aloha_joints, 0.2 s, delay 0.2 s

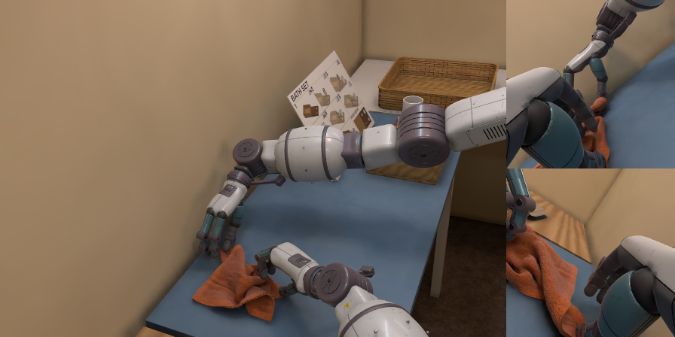R joints 79 3 -25 23 87 -71 -91, 919 11 835, 7 42 -90, 16 89 43, 40, tips 21 28 153, 30 88 155, 6 88 154. L joints 47 41 -51 107 -1 -32 50, 738 78 837, 49 -22 -84, -76 36 -54, 32, tips 21 -31 153, 30 -84 154, 6 -84 155. Torso joints 500. Camera 343 943 1693, 38 -77 -50, -91 -40 -8
[0.815, 0.713, -0.896, 1.861, -0.010, -0.563, 0.869, 0.27, 0.021, -0.031, 0.153, 0.030, -0.084, 0.154, 0.006, -0.084, 0.155, 1.386, 0.059, -0.438, 0.410, 1.522, -1.244, -1.580, 0.34, 0.021, 0.028, 0.153, 0.030, 0.088, 0.155, 0.006, 0.088, 0.154, 0.500]

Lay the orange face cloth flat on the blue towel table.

[0.945, 0.734, -0.933, 1.908, 0.183, -0.771, 0.821, 0.36, 0.021, -0.026, 0.154, 0.030, -0.089, 0.154, 0.006, -0.089, 0.155, 1.393, 0.054, -0.434, 0.386, 1.526, -1.244, -1.597, 0.36, 0.021, 0.024, 0.153, 0.031, 0.088, 0.155, 0.006, 0.089, 0.154, 0.500]
